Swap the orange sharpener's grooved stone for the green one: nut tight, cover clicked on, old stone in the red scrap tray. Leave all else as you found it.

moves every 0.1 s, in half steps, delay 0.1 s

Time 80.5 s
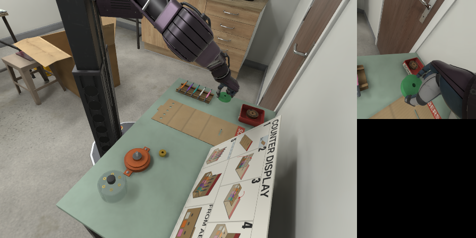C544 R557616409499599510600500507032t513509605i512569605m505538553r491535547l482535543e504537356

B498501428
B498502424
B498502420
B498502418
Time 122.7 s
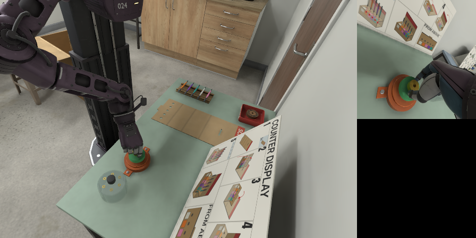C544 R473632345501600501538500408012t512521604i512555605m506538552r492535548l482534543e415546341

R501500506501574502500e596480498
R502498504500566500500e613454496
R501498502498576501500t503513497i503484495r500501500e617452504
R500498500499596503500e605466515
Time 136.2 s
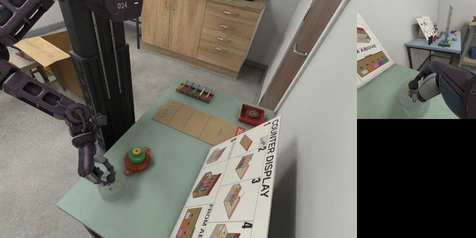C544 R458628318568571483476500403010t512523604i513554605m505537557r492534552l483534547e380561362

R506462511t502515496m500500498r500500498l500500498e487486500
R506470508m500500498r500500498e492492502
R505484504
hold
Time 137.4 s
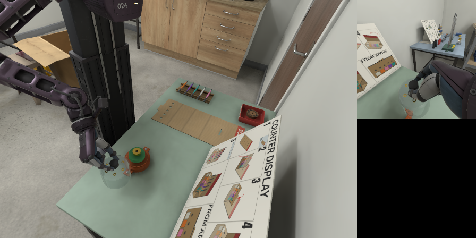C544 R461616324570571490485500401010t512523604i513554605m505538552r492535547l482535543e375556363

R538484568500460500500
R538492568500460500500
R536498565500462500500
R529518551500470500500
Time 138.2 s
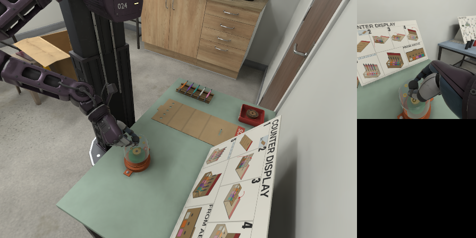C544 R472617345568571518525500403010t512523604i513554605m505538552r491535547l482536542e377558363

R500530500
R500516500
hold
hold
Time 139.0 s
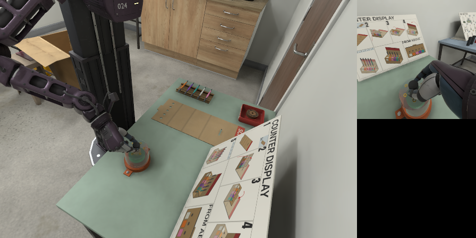C544 R472625345568571518526500403010t512523604i513554605m505538552r491535547l482536542e378563366

R501518502t505538480i508464478
R501524502i508463478
R503526501r500500499
R503524501501500502500t504537480m500500499l501500499
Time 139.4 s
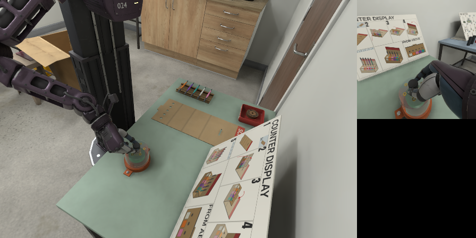C544 R472626345569570518526499403009t515525604i514554605m505538553r491536548l481535543e378564367

R503516501
R503506501
R503498501
R503490501
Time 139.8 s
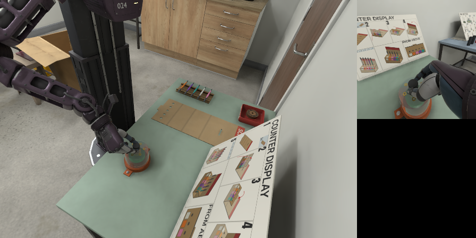C544 R472626345569571518526499403009t515525604i514554605m505538552r491536547l482535542e378565367

R503488501
hold
hold
hold
R503496501
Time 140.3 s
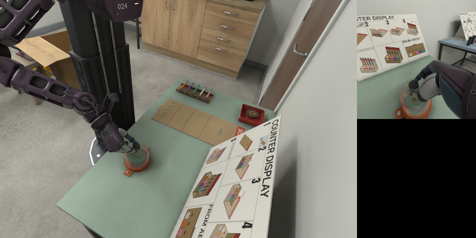C544 R472626345568571518526500403009t512525604i513554605m505538552r491536547l482535542e378563366

R503500501t506530486i506470485
Rt502511497i502489497
Rt500499500i500501500
Rt500497500i500503500
Rt500496500i500505500
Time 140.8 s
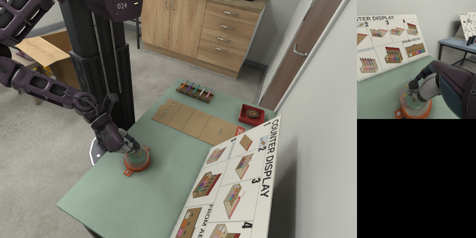C544 R472626345568571518526500403011t512523604i513554605m505538552r491536547l482535542e378564366

Rt501492500i500510500m500499504r500499504l500499501
Ri500507500m500498506r500499503l500499504
Rt501496500i500503500m500499506r500498506
Rm500500505r500500503l501499505
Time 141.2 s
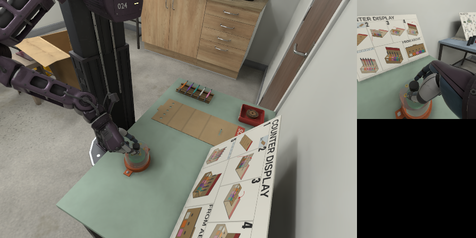C544 R473625345568571518526500403021t512516604i513563606m505537555r491535549l482534544e378564366

Rt500501500m500501504r500500503
R498496501t500495500i500506500m500500504r500500502l500499503
R493482499t500484500i500517500
R484464495t500484500r500500502
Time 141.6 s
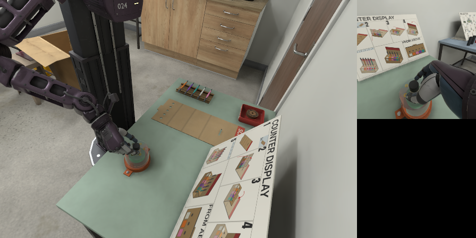C544 R472625345568571518526500403023t513515604i513563606m505537561r492535553l482533549e378563366

R474446493r500500501
R469434492r500500501e474418471
R459420490e476390463
R455414487498500501500e493356447
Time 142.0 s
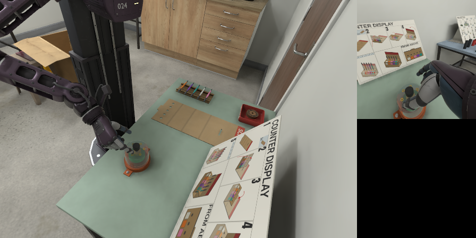C544 R467616344568571518526500403046t513499604i513579606m505536563r492534555l482532550e374553363

R464432492
R489460501502498499500e515424468
R500478504e462516535
R490474498e431550572
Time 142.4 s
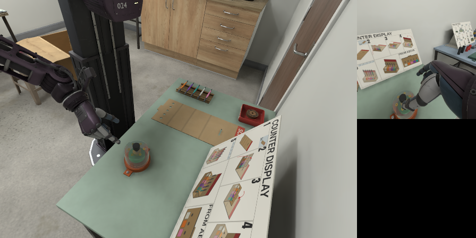C544 R461603342568571518526500403047t513499604i513579605m505536563r492534555l482532550e374530354

R478468493497500499500e440528563
R481470494e467502535
R489472497e475500529
R488470495500502500500e471510540
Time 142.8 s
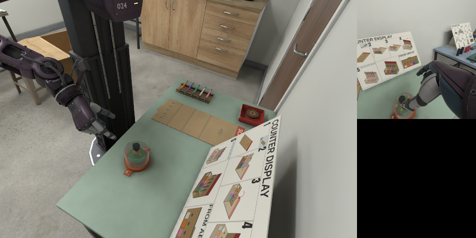C544 R458598342568571518526500404047t513499604i513579605m505536563r492534555l482532550e364535364

R487470496e468518546
R490480498
hold
hold
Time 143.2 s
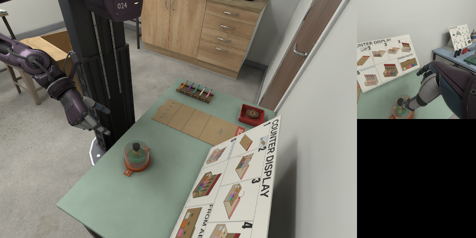C544 R455593341568571518525500403047t513499604i513579605m505536563r492534555l482532550e359537371

hold
R503500501
hold
hold
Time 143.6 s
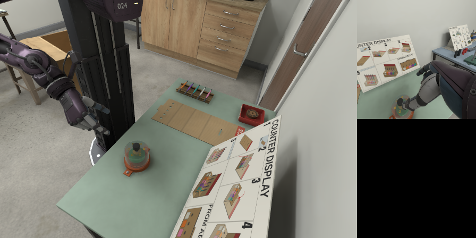C544 R455593340568571518526500403047t513499604i513579605m505536563r492534555l482532550e359537371

hold
hold
hold
hold
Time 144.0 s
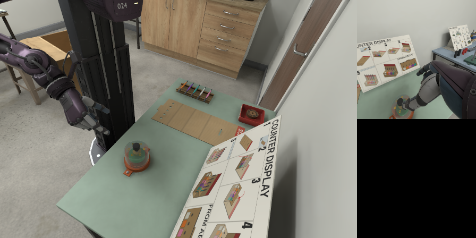C544 R455593341568571518526500403047t513499604i513579605m505536563r492534555l482532550e359537371

hold
hold
hold
hold
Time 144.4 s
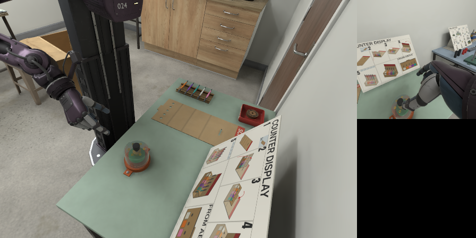C544 R455593341568571518526500403047t513499604i513579605m505536563r492534555l482532550e359537371

done
